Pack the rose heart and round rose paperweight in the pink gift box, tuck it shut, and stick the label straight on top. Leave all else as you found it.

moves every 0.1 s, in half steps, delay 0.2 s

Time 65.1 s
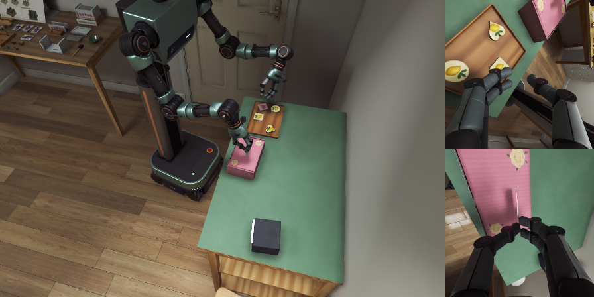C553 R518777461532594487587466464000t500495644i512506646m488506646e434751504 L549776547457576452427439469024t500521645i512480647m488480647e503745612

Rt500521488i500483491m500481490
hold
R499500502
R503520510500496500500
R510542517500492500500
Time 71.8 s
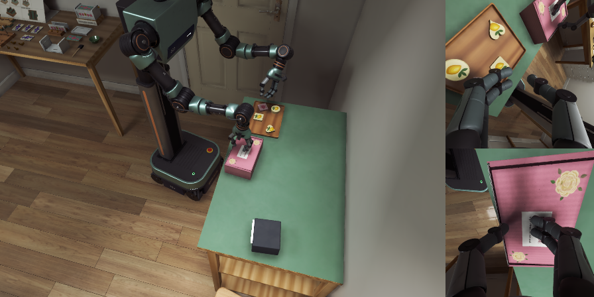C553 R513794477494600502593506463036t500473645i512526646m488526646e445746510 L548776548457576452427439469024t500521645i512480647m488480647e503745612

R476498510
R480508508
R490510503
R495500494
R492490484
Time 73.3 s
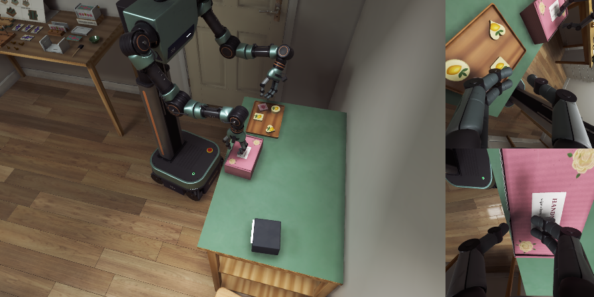C553 R506793472493600502593507463036t500473645i512526647m488526646e440749507 L549776548457576452427439469024t500521645i512480647m488480647e503745612

R500476500500500497500t500496500i500503500m500503500
R504452498499500494500t500488500i500512500m500512500
R510442490493500483500
R518444481487500469500
R522450476483500461500
R523458474484500460500i500501500
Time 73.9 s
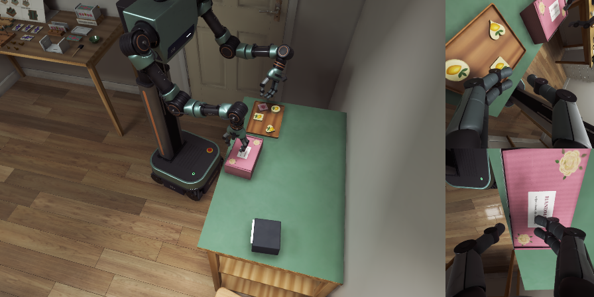C553 R507786471499600501593501463053t500464645i512535647m488535647e440749507 L549776548457576452427439469024t500521645i512480647m488480647e503745612

R519470479487500466500
R516476484490500473500
R509484491494500484500
hold
hold
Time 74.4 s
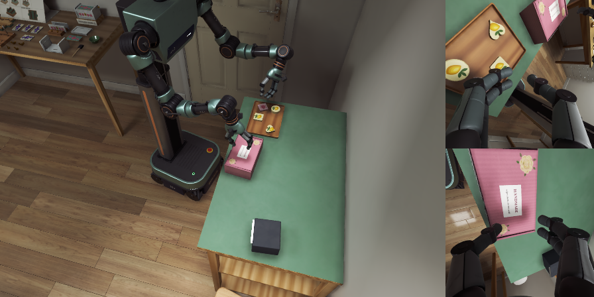C553 R514776464529595488588468465060t500461645i512538647m488538646e432752506 L548776548457576452427439469024t500521645i512480647m488480647e503745612

hold
hold
hold
hold
hold
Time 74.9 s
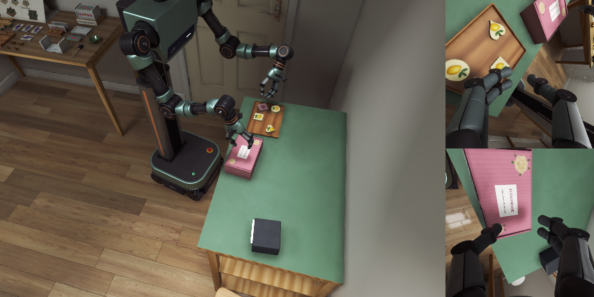C553 R514775464532594487587466465060t500461645i512538647m488538646e431752506 L549776548457576452427439469024t500521645i512480647m488480647e503745612

hold
hold
hold
hold
hold
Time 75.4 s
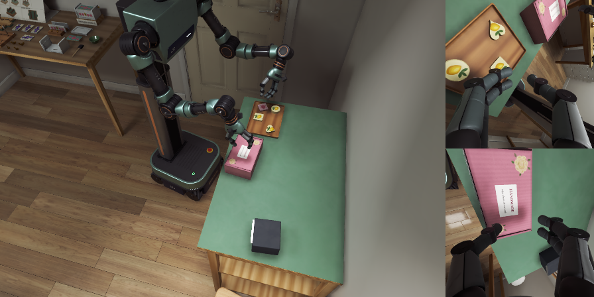C553 R514775464532594487587466465060t500461645i512538647m488538646e431752506 L549776548457576452427439469024t500521645i512480647m488480647e503745612

done
